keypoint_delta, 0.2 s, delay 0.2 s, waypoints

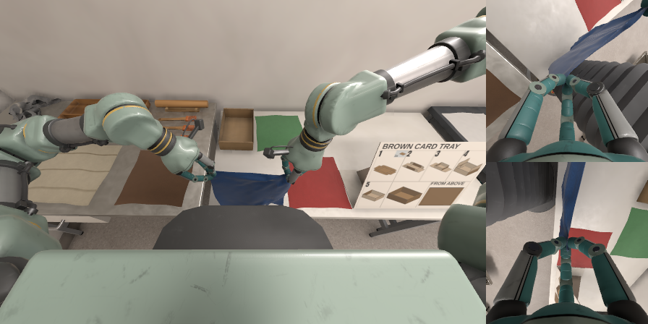R 139 418 228, -7 100 1, 38 2 92, 1, tips 0 -9 146, 6 5 147, -8 2 147. L -97 417 229, 50 87 0, 87 -49 -8, 0, tips 0 6 148, 8 -5 149, -5 -3 149. Base. Head 0 57. Camera 1494, 0 84 54, 100 0 0

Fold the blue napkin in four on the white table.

R500499498498500494502500502t500514493i483488487m519491487 L500499496513493501486508503t500483491i478514485m522512485 B499500500
